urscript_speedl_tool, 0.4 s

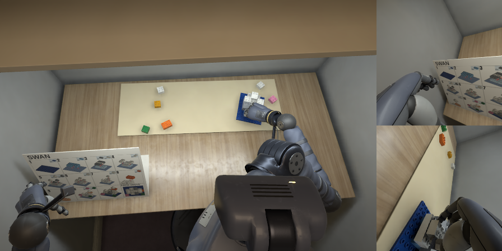R 331 1024 482, 13 82 56, -97 -1 24, 15, tips 15 26 124, 15 67 125, 6 45 63, -10 43 56, -22 42 51. L -402 758 59, 0 100 0, 74 0 -68, 96, tips 15 12 123, 21 -106 124, 4 -106 125, -13 -107 122, -28 -104 102. Camera 1098, 2 93 37, 100 -2 0

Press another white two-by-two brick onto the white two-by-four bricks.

speedl(in_tool([0.010, 0.000, 0.015, 0.00, 0.00, 0.00]), a=5) # right
rq_move(255) # right
set_thumb([0.003, 0.001, 0.001]) # right
set_index([0.000, 0.000, 0.000]) # right
set_middle([0.000, 0.000, 0.000]) # right
set_ring([0.000, 0.000, 0.000]) # right
set_little([0.000, 0.000, 0.000]) # right
speedl(in_tool([0.000, 0.000, 0.000, 0.00, 0.00, 0.00]), a=5) # left
rq_move(0) # left
set_thumb([0.000, 0.000, 0.000]) # left
set_index([0.000, 0.000, 0.000]) # left
set_middle([0.000, 0.000, 0.000]) # left
set_ring([0.000, 0.000, 0.000]) # left
set_little([0.000, 0.000, 0.000]) # left
